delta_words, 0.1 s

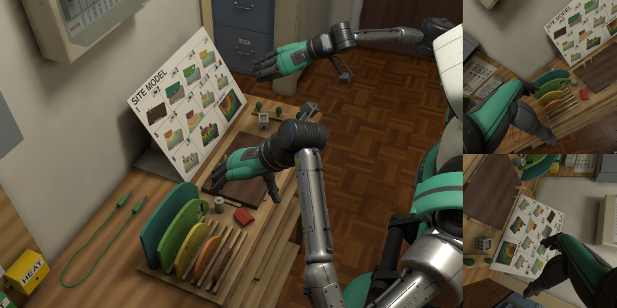R 95 731 1078, -41 61 68, -83 6 -55, 96, tips 15 -12 123, 21 106 124, 4 106 125, -13 107 122, -28 104 102. L 7 686 595, 0 100 0, 90 0 -43, 96, tips 15 12 123, 21 -106 124, 4 -106 125, -13 -107 122, -28 -104 102. Base. Camera 973, -3 70 71, 100 4 0

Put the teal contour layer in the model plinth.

R right 12 down 16 near 7 tipnear 19 cw 12 tipright 3t500500500m500500500r500500500 L right 0 B500500500
